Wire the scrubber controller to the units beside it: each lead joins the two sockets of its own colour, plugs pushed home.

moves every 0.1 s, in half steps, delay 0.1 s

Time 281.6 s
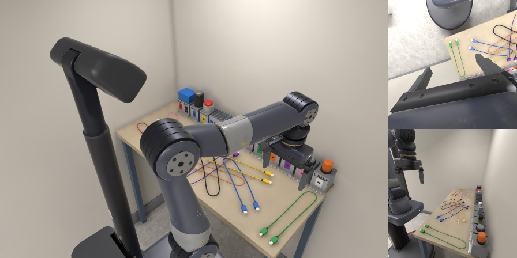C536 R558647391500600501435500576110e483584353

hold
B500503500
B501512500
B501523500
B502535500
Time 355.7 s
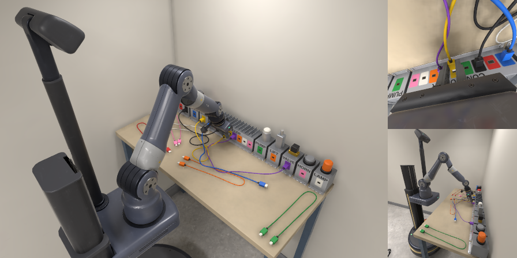C536 R537719532532590529431501573017e481607468

R507498505
R508498506
R509498508
R514498509
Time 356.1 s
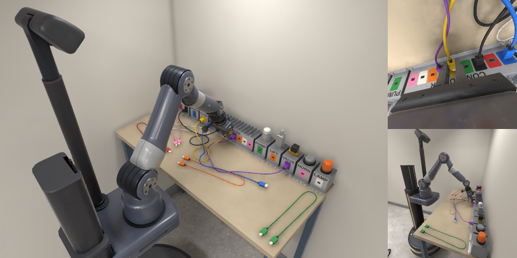C536 R538719533531591529431501573017e482608469

R516498512
R519498515
R519498515
hold
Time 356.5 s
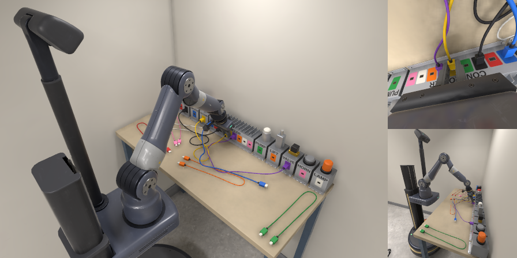C536 R539719534530591528431501573017e483609470

R507498505
R503498500
R499498498
R497498497
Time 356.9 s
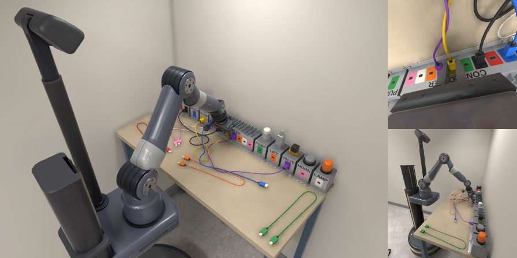C536 R539719534531591529431501573017e483608469

hold
hold
R499498496
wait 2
R497498497500500500510
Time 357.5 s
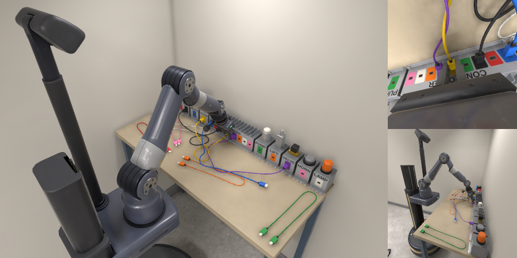C536 R539719534532590529431501573017e482608469

R497498497500500500506
hold
hold
R498492494
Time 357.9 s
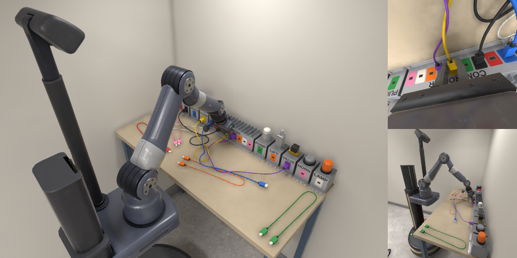C536 R539719534532590529431501573023e482608469

R495482491
R496470480500506500500
R500458460500516500500
R513458433501530502509
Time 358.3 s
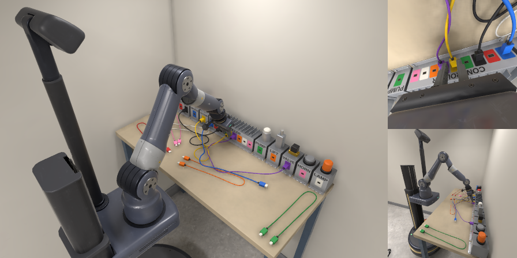C536 R538713530533590527435501576023e480604465

R532470406501544502500
R543482394500554500500
R542488399499558498500
R540494403500560500500
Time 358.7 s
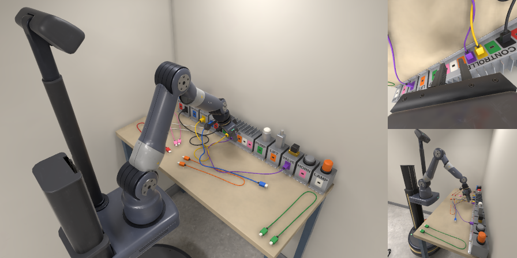C536 R546708509541590514467500595032e479599456

R541498401500562500500
R543502394498560501500
R544506390498558501500
R547512384499558498500
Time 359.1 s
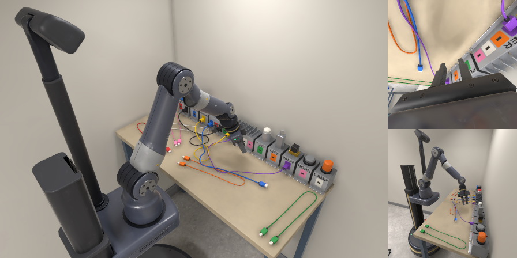C536 R555709487542591495512500599032e483598451

R545514384499556498500
R541514392500550500500
R536514405500540500500
R527512428499530498500
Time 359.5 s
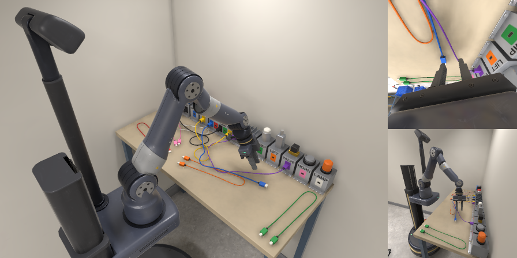C536 R564712464537591481547500588032e490600446

R516508451499522498500
R507504475500512500500
R502500490
hold
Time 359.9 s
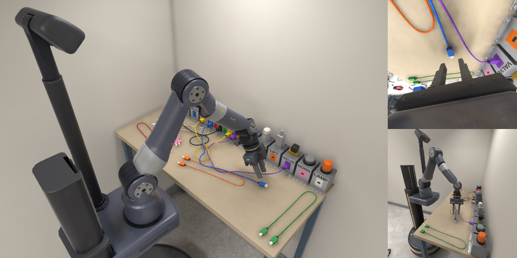C536 R566714457535591477556500583032e492601444

hold
R502508496500502494500
R505520493504502489500
R506536489505504485500
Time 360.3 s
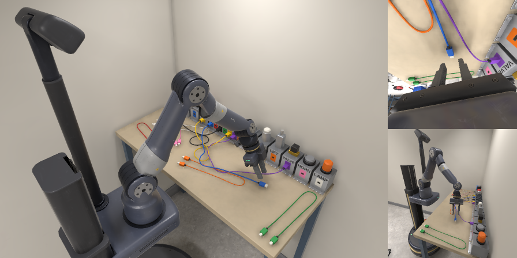C536 R567716456538589477557497582032e493602444

R508544485507506481500
R504544489
R499534496
R499524498502500499500
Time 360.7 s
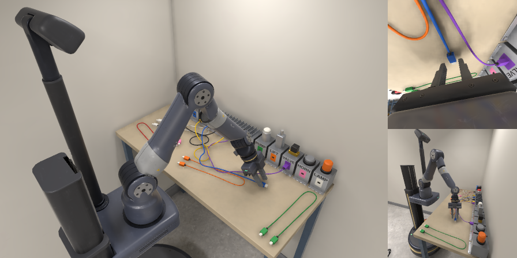C536 R568725454545587478558490580032e498605446

R499516498
hold
hold
R500498500500500500468
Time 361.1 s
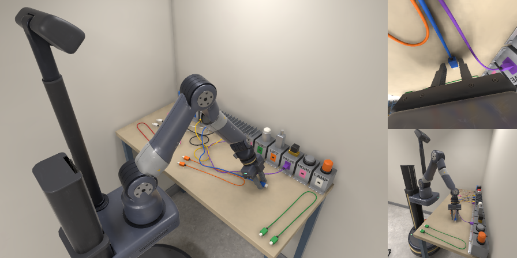C536 R568727454546586479558489580032e499607447

hold
R499500498
hold
hold
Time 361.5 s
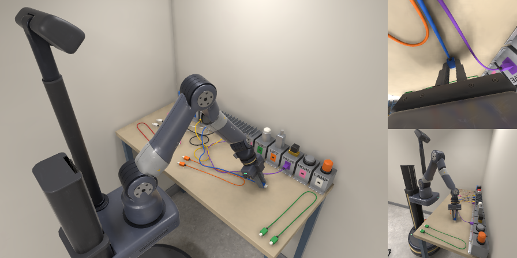C536 R568727454546586479558489580017e499607447

hold
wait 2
R499486498
R499472498
R500450500
